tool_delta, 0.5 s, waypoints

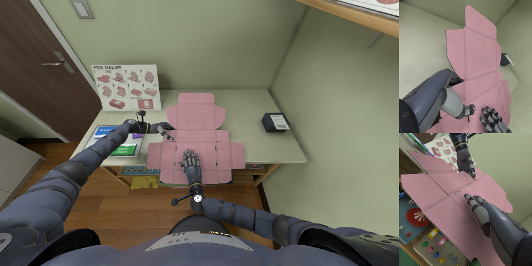R -49 715 296, -3 84 54, -24 -53 81, 32, tips 57 103 74, 26 145 95, 4 156 99, -18 145 97, -40 123 85. L -140 593 450, 82 40 -41, -31 -29 -90, 51, tips 15 -15 124, 21 -82 125, 4 -79 125, -12 -80 122, -27 -82 109. Base. Head 0 52. Camera 1450, 0 79 62, 100 0 0

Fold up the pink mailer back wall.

R500491491535506500484t499501500i501496505m501493508r500497502l500500500 L479503510500482532497t500500500i501506500m500499500r500500500l500500500 B500500500 E500500
